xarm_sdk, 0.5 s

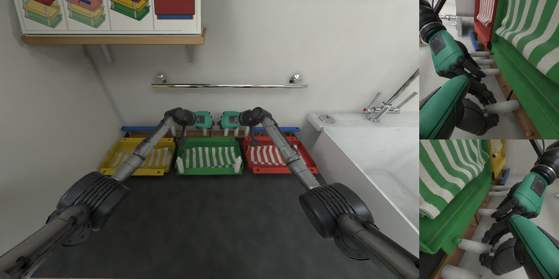R 735 -85 71, 71 1 -70, 0 100 1, 16, tips 15 29 124, 24 61 126, 6 60 125, -10 41 58, -22 41 53. L 737 24 69, 70 -1 -71, 0 100 -1, 15, tips 15 -30 124, 24 -61 126, 6 -59 125, -10 -41 58, -21 -40 53. Base. Head 0 33. Camera 167 0 512, 73 0 -68, 0 -100 0
right.set_servo_cartesian([735.1, -84.6, 71.4, 179.0, 45.3, 179.2])
right.set_gripper_position(140)
right.move_thumb(15.3, 29.4, 124.3)
right.move_index(24.2, 60.6, 125.7)
right.move_middle(6.4, 59.8, 125.4)
right.move_ring(-9.6, 40.9, 58.1)
right.move_little(-21.6, 40.6, 52.8)
left.set_servo_cartesian([737.3, 24.4, 69.3, -179.4, 44.8, -179.5])
left.set_gripper_position(132)
left.move_thumb(15.2, -29.8, 124.4)
left.move_index(23.6, -60.6, 125.7)
left.move_middle(6.5, -58.7, 125.3)
left.move_ring(-9.7, -40.6, 58.5)
left.move_little(-21.3, -40.4, 53.0)
base.move(0.0, 0.0, 0.0)
head.move(0.1, 32.9)

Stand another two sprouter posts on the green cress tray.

right.set_servo_cartesian([734.1, -84.4, 87.5, 179.1, 45.4, 179.2])
right.set_gripper_position(5)
right.move_thumb(16.0, 37.8, 122.3)
right.move_index(23.4, 56.2, 124.4)
right.move_middle(6.2, 56.5, 124.3)
right.move_ring(-10.6, 42.1, 56.6)
right.move_little(-21.6, 42.0, 51.2)
left.set_servo_cartesian([736.8, 24.7, 85.5, -179.4, 44.9, -179.5])
left.set_gripper_position(0)
left.move_thumb(16.0, -39.3, 121.5)
left.move_index(22.5, -55.8, 123.3)
left.move_middle(6.2, -53.9, 123.3)
left.move_ring(-10.2, -41.7, 56.6)
left.move_little(-21.2, -41.3, 51.3)
